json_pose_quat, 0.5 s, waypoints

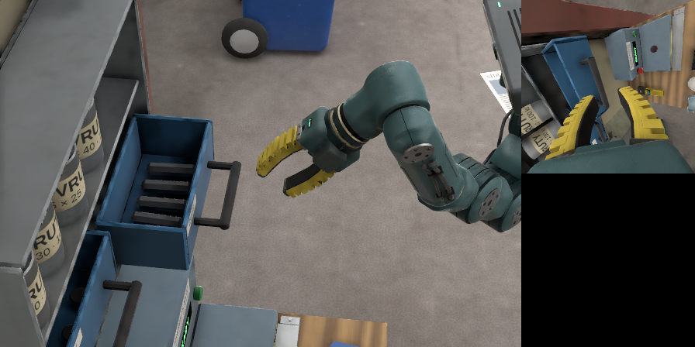R 409 -325 1400, 23 -64 -74, -25 69 -68, 36. Base. Camera 1229 59 2293, -64 -32 -70, -44 90 0
{"arm": {"position": [0.409, -0.325, 1.400], "rotation": [0.063, -0.160, 0.918, -0.357], "gripper": 0.036}, "base": [0.000, 0.000, 0.000]}

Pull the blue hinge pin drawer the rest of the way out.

{"arm": {"position": [0.408, -0.320, 1.401], "rotation": [0.064, -0.160, 0.916, -0.362], "gripper": 0.035}}
